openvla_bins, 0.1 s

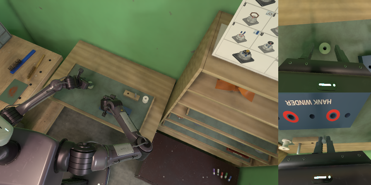R -171 48 1286, 12 -11 99, -94 -34 8, 11. L -368 -79 1306, 26 -10 96, 83 54 -16, 62. Base. Camera 1282, 8 -41 -91

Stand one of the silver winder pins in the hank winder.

126 128 124 112 122 128 0 128 128 128 128 128 128 143 128 128 128
